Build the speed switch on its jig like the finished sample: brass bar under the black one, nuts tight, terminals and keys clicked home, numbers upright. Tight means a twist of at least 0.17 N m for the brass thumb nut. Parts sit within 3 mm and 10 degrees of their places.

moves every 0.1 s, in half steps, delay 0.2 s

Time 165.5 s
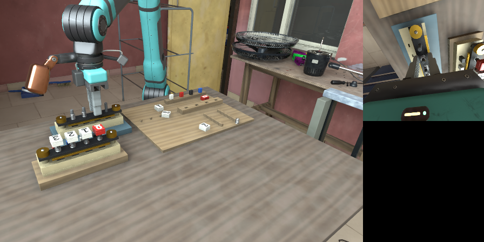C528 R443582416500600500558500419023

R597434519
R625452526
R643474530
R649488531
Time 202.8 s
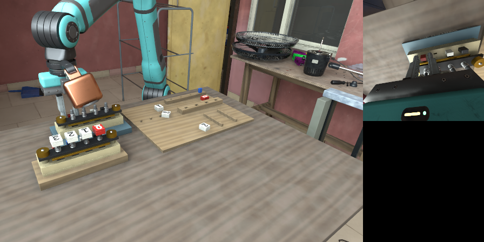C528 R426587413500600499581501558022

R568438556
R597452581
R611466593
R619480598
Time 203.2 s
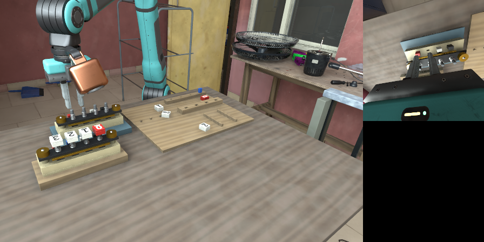C528 R431578418500600500581500558022

R621488598
R621494600
R621496600
R621500600
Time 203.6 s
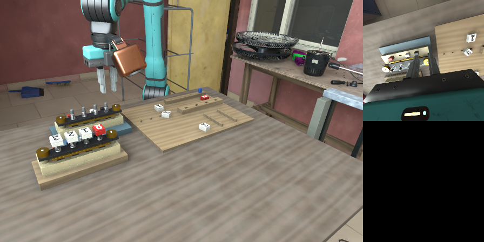C528 R452573434499600500581501558022

R621502600
R621506600
R621510600
R623512600
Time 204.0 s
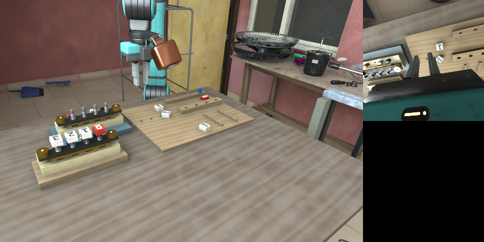C528 R473574452499600500581501558022

R621516598
R621520598
R619526596
R613532593
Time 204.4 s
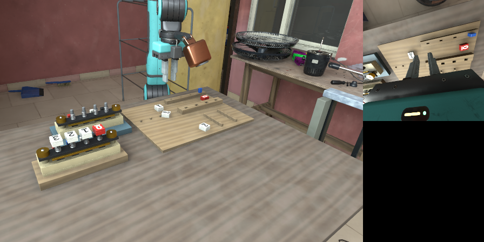C528 R495576470499600500581501558022

R601540583
R578550564
R553556542
R527554523
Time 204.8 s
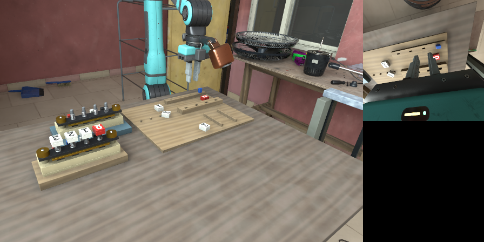C528 R515582486499600500581501558022

R510544510
R502526502
hold
hold
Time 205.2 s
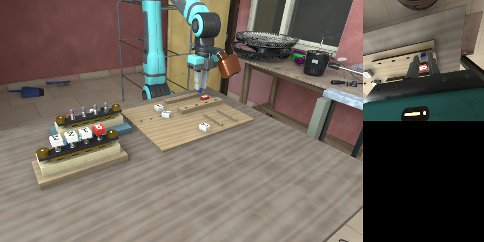C528 R522591492500600500581500558022

hold
R498498502500500500478
hold
hold
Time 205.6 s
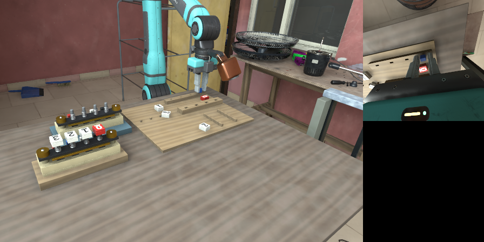C528 R522593491500600500581500558022

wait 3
R500474502
R496450500
R484420488
R465408473
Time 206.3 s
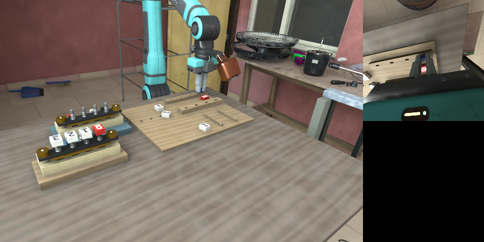C528 R522592491500600500581500558012

R434418448
R408436427
R389458411
R381466406
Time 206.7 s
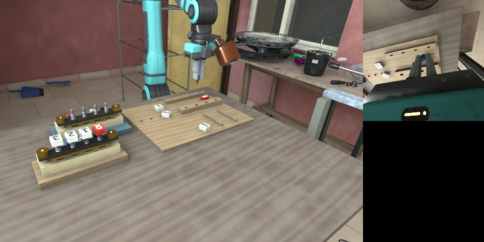C528 R517578487500600500581500558012

R379474406
R379480406
R379486406
R377490404
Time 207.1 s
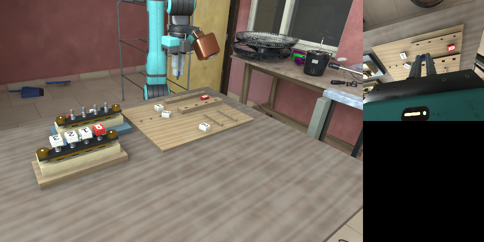C528 R497571471501600500581499558012

R377492404
R379494404
R379498404
R379502404
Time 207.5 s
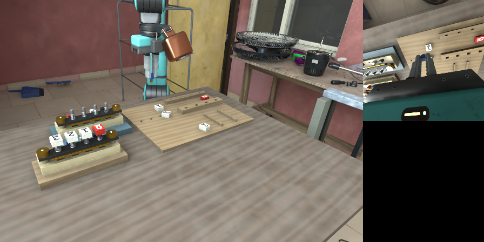C528 R475569453501600501581499558012

R379508404
R381512406
R387520411
R397528419
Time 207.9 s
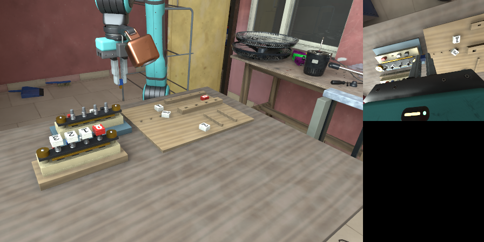C528 R454569436501600501581499558012

R420542438
R445552458
R473552481
R490542492
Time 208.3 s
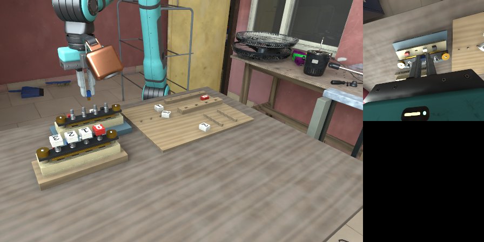C528 R435574421500600501581499558012

R500524500
R500510502
hold
hold
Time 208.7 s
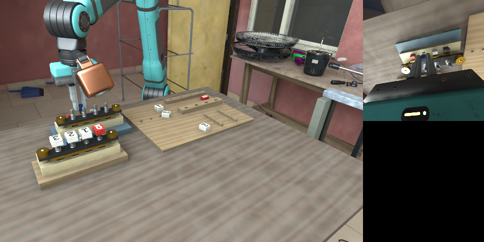C528 R432582418500600500581500558012

R500498502
R500502502
R500504502
R500508502
R500510502
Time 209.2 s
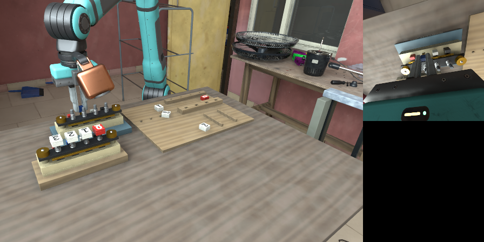C528 R432583418500600500581500558012

R500512502
R500510502
R500508502
hold
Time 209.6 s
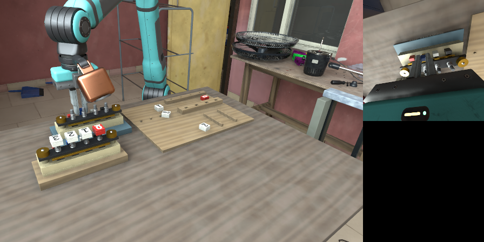C528 R432585418500600500581500558012

hold
hold
R500512502
R500526502
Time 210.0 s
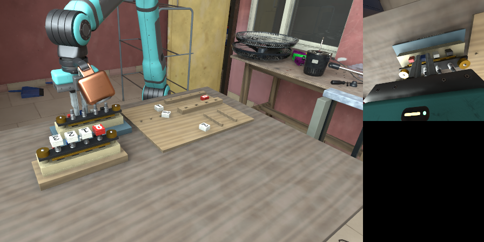C528 R432586418500600500581500558012

R500534502
R500536502
R500538502
R500536502
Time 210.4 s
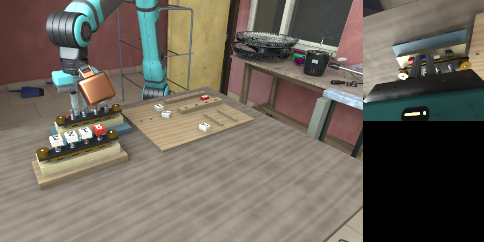C528 R432587418500600499581501558012

R500522502
R500506502
R500498502
R500494502
R500492502
